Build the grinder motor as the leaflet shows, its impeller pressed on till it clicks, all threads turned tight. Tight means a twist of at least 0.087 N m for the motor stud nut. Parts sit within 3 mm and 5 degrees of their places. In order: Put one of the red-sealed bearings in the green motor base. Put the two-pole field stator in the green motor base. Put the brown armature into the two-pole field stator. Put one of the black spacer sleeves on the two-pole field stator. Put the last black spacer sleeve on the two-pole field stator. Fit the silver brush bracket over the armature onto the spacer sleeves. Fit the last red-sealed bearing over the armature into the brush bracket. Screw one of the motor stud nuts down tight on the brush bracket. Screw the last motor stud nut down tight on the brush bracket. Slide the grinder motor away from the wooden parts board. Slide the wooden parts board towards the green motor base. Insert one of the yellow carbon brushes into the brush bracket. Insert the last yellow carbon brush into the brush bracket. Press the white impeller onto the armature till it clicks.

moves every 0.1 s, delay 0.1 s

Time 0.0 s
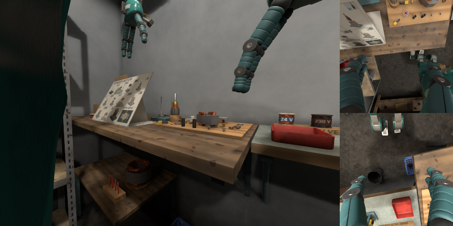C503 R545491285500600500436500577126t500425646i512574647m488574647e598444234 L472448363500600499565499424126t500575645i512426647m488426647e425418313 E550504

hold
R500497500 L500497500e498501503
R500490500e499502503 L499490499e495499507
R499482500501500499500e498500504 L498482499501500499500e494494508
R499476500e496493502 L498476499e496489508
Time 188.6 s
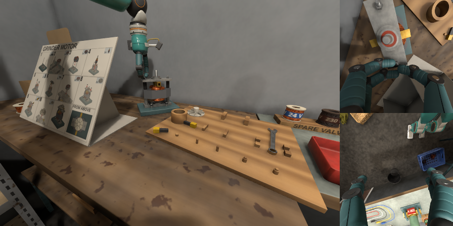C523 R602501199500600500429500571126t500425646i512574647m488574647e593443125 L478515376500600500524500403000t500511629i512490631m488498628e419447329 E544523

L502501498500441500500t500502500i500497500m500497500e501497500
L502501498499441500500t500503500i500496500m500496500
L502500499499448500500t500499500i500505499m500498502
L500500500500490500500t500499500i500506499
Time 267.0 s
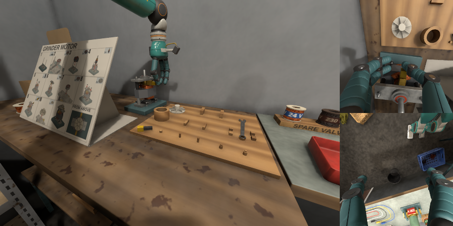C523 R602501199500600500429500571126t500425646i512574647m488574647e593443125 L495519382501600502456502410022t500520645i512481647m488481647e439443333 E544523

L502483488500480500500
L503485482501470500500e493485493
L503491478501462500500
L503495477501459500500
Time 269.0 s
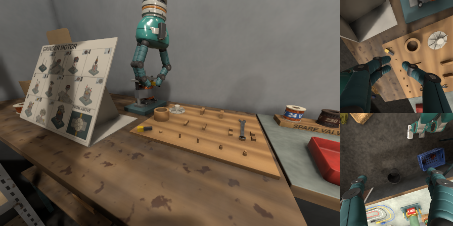C523 R602502199500600500429500571126t500425646i512574647m488574647e593443125 L490513335493599492561511578024t500521645i512480647m488480647e423434325 E544523

L489508481498459500500
L488515481498459500500
L488523481498461501500
L492530485499470500500
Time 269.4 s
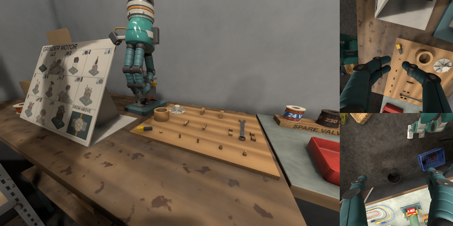C523 R602502199500600500429500571126t500425646i512574647m488574647e593443125 L486518328499599487512513598024t500521645i512480647m488480647e415438323 E544523

L495532491499481500500e495513503
L497529496499490500500
L499522499500496500500
L501511500
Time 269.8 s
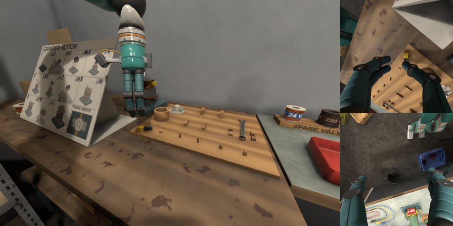C523 R602501199500600500429500571126t500425646i512574647m488574647e593443125 L484531324502599486487514598024t500521645i512480647m488480647e415442325 E544523

L500504500
hold
hold
hold
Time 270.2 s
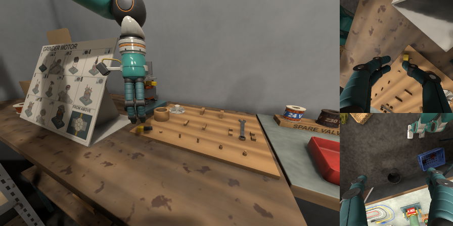C523 R602501199500600500429500571126t500425646i512574647m488574647e593443125 L484533324502599486486514598024t500521645i512480647m488480647e415442325 E544523

L500506500
L500513500
L499515500
L499514500
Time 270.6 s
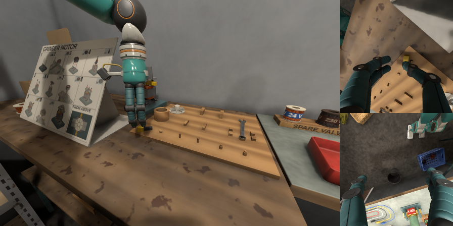C523 R602501199500600500429500571126t500425646i512574647m488574647e593443125 L483537324502599486487514598024t500521645i512480647m488480647e417443326 E544523

L500512500
L500509500
hold
L501504500t500502501
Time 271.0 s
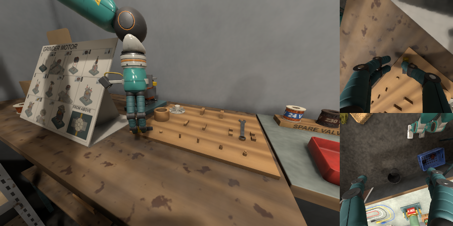C523 R602502199500600500429500571126t500425646i512574647m488574647e593443125 L483540324502599487486513598022t500519644i512480647m488480647e418444327 E544523

L504504500
L507503499t500504502e506503505
L509503499e508503504
L510503500t500506503e511502505
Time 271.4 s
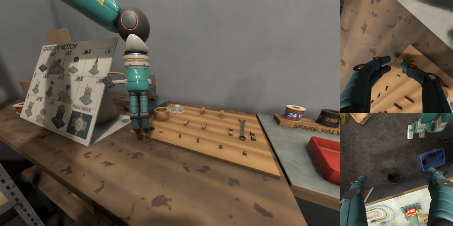C523 R602501199500600500429500571126t500425646i512574647m488574647e594443126 L486540324502599487487513598020t500517644i512480647m488480647e421444328 E544523

L510503501t500507503
L508503500t500508503
L505503500
L501502500t500508503
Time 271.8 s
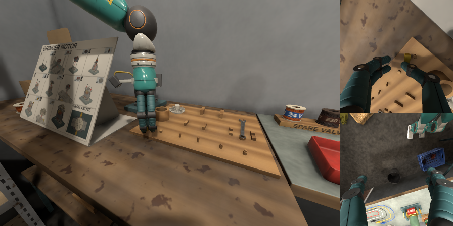C523 R602501199500600500429500571126t500425646i512574647m488574647e593443126 L490539324502599487486513598022t500519645i512480647m488480647e424443330 E544523

L499497500t500508503
L499492501500500500500t500508503
L501489506504500500500t500505501
L501488509507500501500t500498499
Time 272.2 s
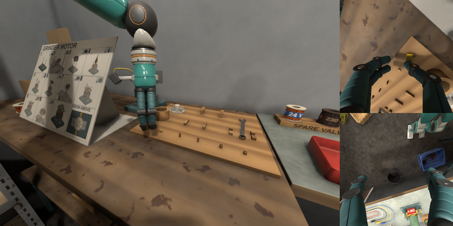C523 R602501199500600500429500571126t500425646i512574647m488574647e593443125 L490537325502599489486511598029t500527648i512480647m488480647e423443329 E544523

L501491510509499501500t500495498
L501495509508499501500
L500498505505500501500t500497499
hold
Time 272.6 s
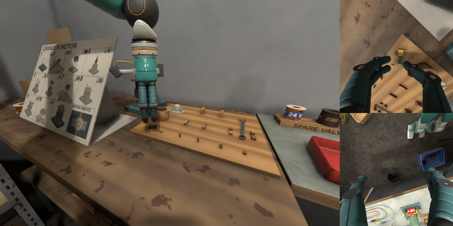C523 R602501199500600500429500571126t500425646i512574647m488574647e593443125 L490534329500600500486500599025t500522646i512480647m488480647e423442328 E544523

hold
hold
hold
L497493497495501499500
L494487494491501499500
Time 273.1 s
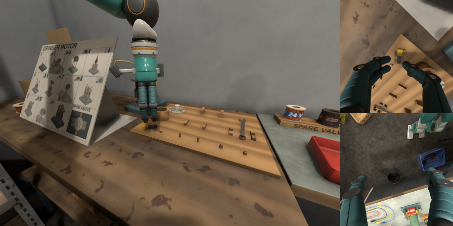C523 R602501199500600500429500571126t500425646i512574647m488574647e593443125 L489533328500600497486503599025t500522646i512480647m488480647e421441328 E544523

L492493493491501499500
L492503493492501499500
L495505496
hold
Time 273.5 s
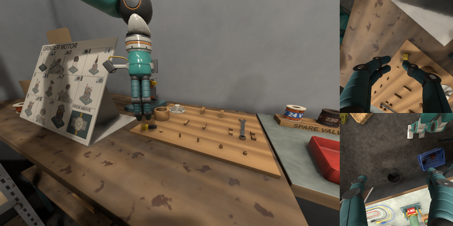C523 R602501199500600500429500571126t500425646i512574647m488574647e593443125 L487532326502599487487514598025t500522646i512480647m488480647e418442327 E544523

hold
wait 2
L500507500
L500514500
L500516500
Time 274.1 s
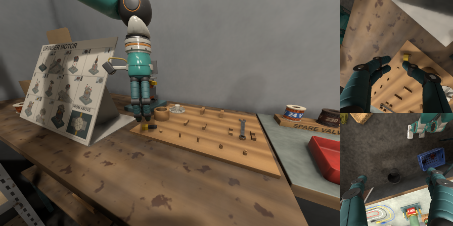C523 R602501199500600500429500571126t500425646i512574647m488574647e593443125 L487534326502599487487514598025t500522646i512480647m488480647e419443327 E544523

L500515500
L500512500
L500509500
L499506500
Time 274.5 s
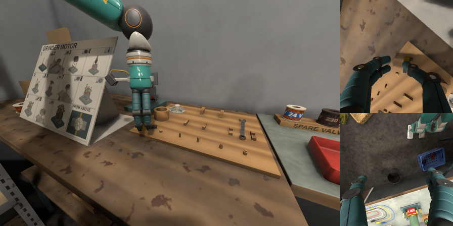C523 R602501199500600500429500571126t500425646i512574647m488574647e593443125 L487539326502599487488513598023t500520645i512480647m488480647e421444329 E544523

L499505499
L502504499
L505504498t500503502
L506504498t500504502
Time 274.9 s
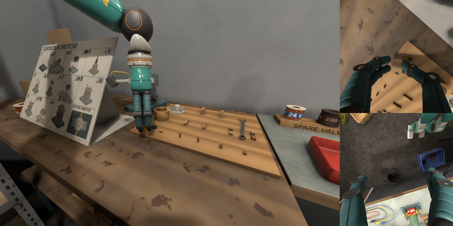C523 R602501199500600500429500571126t500425646i512574647m488574647e593443126 L488540326502599487488513598021t500518644i512480647m488480647e422444329 E544523

L505504498t500506503
hold
L501503500t500508503
L500497500
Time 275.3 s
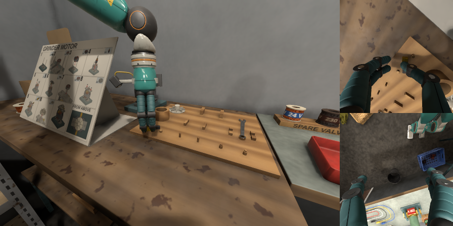C523 R602501199500600500429500571126t500425646i512574647m488574647e593443126 L489540325502599487488513598020t500517644i512480647m488480647e423444330 E544523

L500492501t500509503e498496498
L500488506503501500500e498493497
L501488509507500501500t500498499
L501492509509500501500
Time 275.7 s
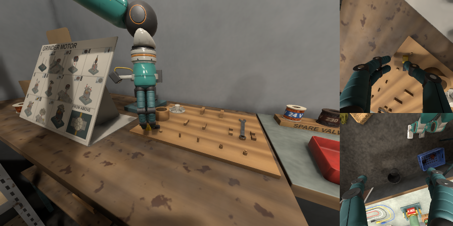C523 R602501199500600500429500571126t500425646i512574647m488574647e593443125 L489536327501600490488510599029t500526647i512480647m488480647e423442329 E544523

L501495509508500501500t500496499
L501497506505500501500t500498499
L501499502
hold
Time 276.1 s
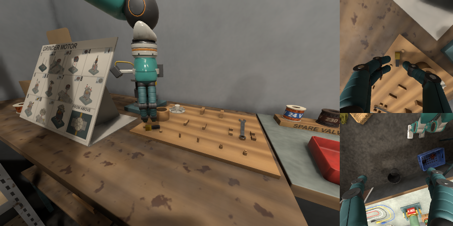C523 R602501199500600500429500571126t500425646i512574647m488574647e593443125 L490534330500600500488500599025t500522646i512480647m488480647e423441328 E544523

hold
hold
L499502500
L499504500500499500500
L500505500500498500500
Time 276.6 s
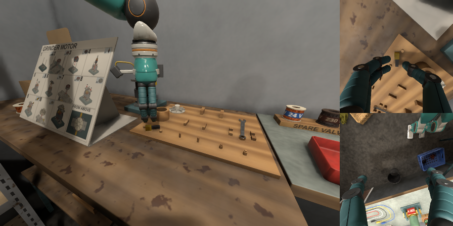C523 R602501199500600500429500571126t500425646i512574647m488574647e593443125 L490535330500600500487500599024t500522645i512480647m488480647e423442329 E544523

L500505500500497500500
L499506501500497500500
L499506501500498500500
L500505500500498500500
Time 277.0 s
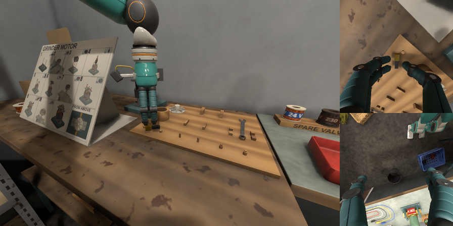C523 R602501199500600500429500571126t500425646i512574647m488574647e593443125 L489537330500600500484500599024t500522645i512480647m488480647e424442329 E544523

L500505500
L500505500
L500505500
L500506500
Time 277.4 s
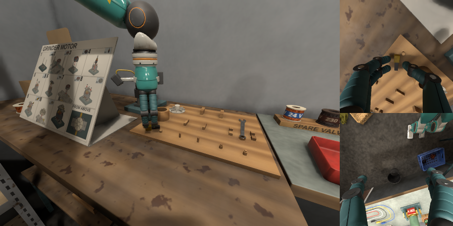C523 R602501199500600500429500571126t500425646i512574647m488574647e593443125 L489540330500600500482500598024t500522645i512480647m488480647e425443330 E544523

L500506500
L500505500
L500505500
L500506500
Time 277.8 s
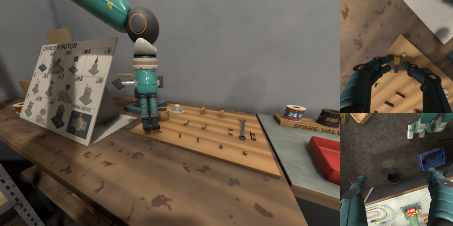C523 R602501199500600500429500571126t500425646i512574647m488574647e593443125 L489542330500600500482500598024t500522645i512480647m488480647e426444330 E544523

L500506500
L500505500
L500505500
L500500500
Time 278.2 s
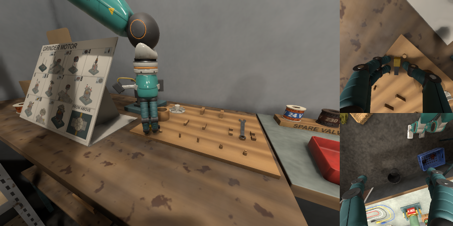C523 R602501199500600500429500571126t500425646i512574647m488574647e593443125 L490544330500600500482500598024t500522645i512480646m488481646e427444331 E544523

hold
hold
hold
hold
hold
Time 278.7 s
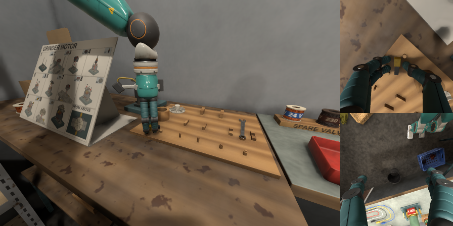C523 R602501199500600500429500571126t500425646i512574647m488574647e593443125 L490543330500600500482500598024t500522645i512480647m488480647e426444331 E544523

L499500501
Lt500496500i500505500m500504500
Lt500495500m500505500
Li500506500m500505500
Lt500495500i500506500m500505500
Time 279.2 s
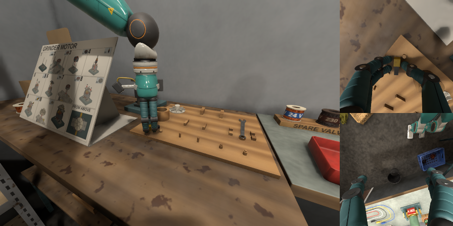C523 R602501199500600500429500571126t500425646i512574647m488574647e593443125 L489543330500600500482500598016t500518645i512484647m488484647e426444331 E544523

Lt500495500i500506500m500505500
Lt500495500i500506500m500505500
Lt500501500i500501500m500502500
L500500501t500496498i500504498m500503499
Lt500491496i500507497m500505497
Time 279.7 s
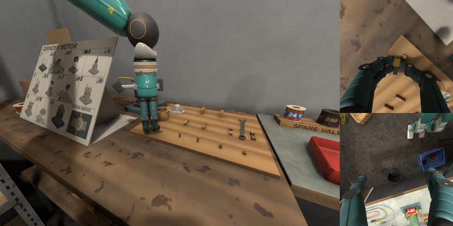C523 R602501199500600500429500571126t500425646i512574647m488574647e593443125 L489543331500600500482500598011t500516646i512488647m488488647e426444331 E544523

L500500500t500488495i500509496m500507496
Lm500507497
hold
hold
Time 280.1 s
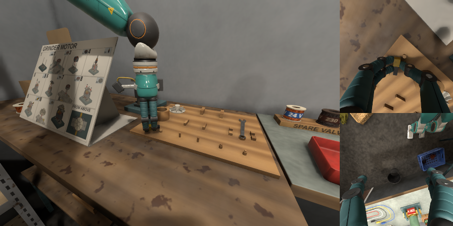C523 R602501199500600500429500571126t500425646i512574647m488574647e593443125 L489543330500600500482500598008t500514645i512489647m488488646e426444331 E544523

L502490497500503500500
L505481493500507500500
L512483484500517500500
L519490475500526500500
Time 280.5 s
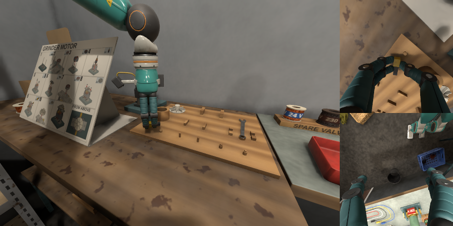C523 R602501199500600500429500571126t500425646i512574647m488574647e593443125 L492538327500600500495500600008t500514645i512489647m488488646e426443330 E544523

L521496473500527500500
L518500476500524500500e523496505
L513504481500519500500e520497504
L509506487500514500500e517500503
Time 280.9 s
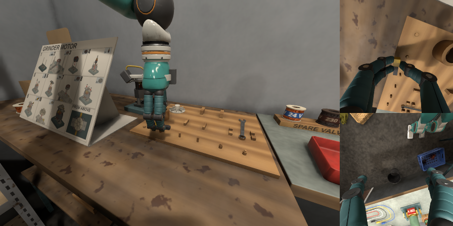C523 R602501199500600500429500571126t500425646i512574647m488574647e593443125 L499537316500600500532500595008t500514645i512489647m488488646e436441332 E544523

L505504494499507500500
L502502498
hold
hold
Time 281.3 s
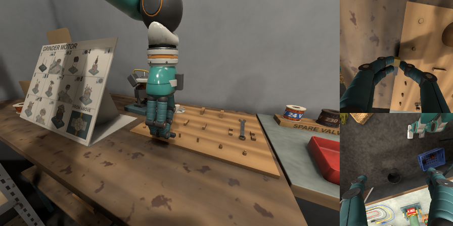C523 R602501199500600500429500571126t500425646i512574647m488574647e593443125 L501538315500600499538501593008t500514645i512489647m488488646e439442333 E544523

hold
L499501500
L499504501
L499505501
L499506501
L500506500
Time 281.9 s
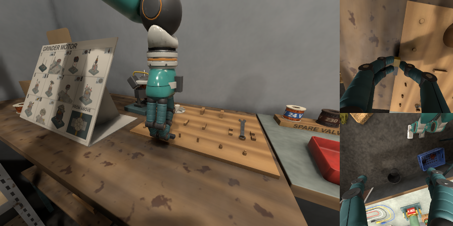C523 R602501199500600500429500571126t500425646i512574647m488574647e593443125 L500540315500600499537501593008t500514645i512489647m488488646e439443333 E544523

L500505500
L500505500
L500504500
L500504500501500500500
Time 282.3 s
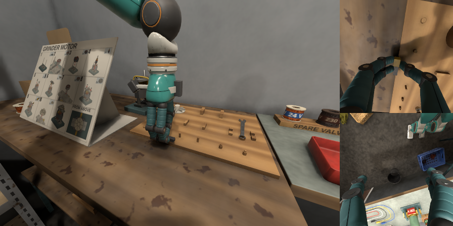C523 R602501199500600500429500571126t500425646i512574647m488574647e593443125 L500542315500600499537501593008t500514645i512489647m488488646e440444333 E544523

L500504500
L500503500
L500503500
hold
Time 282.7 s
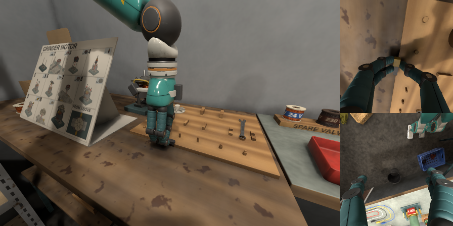C523 R602501199500600500429500571126t500425646i512574647m488574647e593443125 L501544315500600500537500593008t500514645i512488647m488488646e441444334 E544523

L500500500
hold
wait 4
L500499500
Lt500493497i500507497m500506498
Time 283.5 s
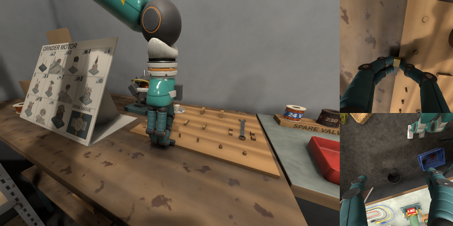C523 R602501199500600500429500571126t500425646i512574647m488574647e593443125 L501544315500600500537500593008t500514645i512488647m488488646e440444334 E544523

Lt500497499i500502499m500502499
Lt500501500i500499500m500499500
Lt500502500i500498500m500498500
Lt500503500i500497500m500497500
